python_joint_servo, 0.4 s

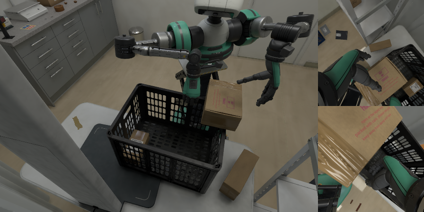R joints -37 107 55 138 91 -87 85, 343 -220 293, -33 15 -93, 85 -38 -36, 20, tips 15 26 124, 19 62 126, 4 59 123, -12 55 121, -28 57 109. L joints 118 13 -85 71 -77 91 -65, 518 -81 445, -20 -63 -75, -59 -54 61, 96, tips 15 12 123, 21 -103 125, 4 -106 125, -13 -107 122, -28 -104 102. Torso joints 265. Camera 918 -520 934, -66 14 -73, 26 96 -6
right.servo_j([-0.643, 1.860, 0.967, 2.406, 1.585, -1.517, 1.486])
right.gripper.move(0.020)
right.move_thumb(0.015, 0.026, 0.124)
right.move_index(0.019, 0.062, 0.126)
right.move_middle(0.004, 0.059, 0.123)
right.move_ring(-0.012, 0.055, 0.121)
right.move_little(-0.028, 0.057, 0.109)
left.servo_j([2.055, 0.219, -1.492, 1.232, -1.345, 1.588, -1.142])
left.gripper.move(0.096)
left.move_thumb(0.015, 0.012, 0.123)
left.move_index(0.021, -0.103, 0.125)
left.move_middle(0.004, -0.106, 0.125)
left.move_ring(-0.013, -0.107, 0.122)
left.move_little(-0.028, -0.104, 0.102)
torso.move(0.265)

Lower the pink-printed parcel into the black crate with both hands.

right.servo_j([-0.570, 1.888, 1.012, 2.343, 1.710, -1.592, 1.507])
right.gripper.move(0.065)
right.move_thumb(0.015, 0.003, 0.124)
right.move_index(0.021, 0.089, 0.126)
right.move_middle(0.004, 0.088, 0.125)
right.move_ring(-0.012, 0.089, 0.121)
right.move_little(-0.030, 0.090, 0.108)
left.move_index(0.021, -0.105, 0.124)
left.move_ring(-0.013, -0.106, 0.121)
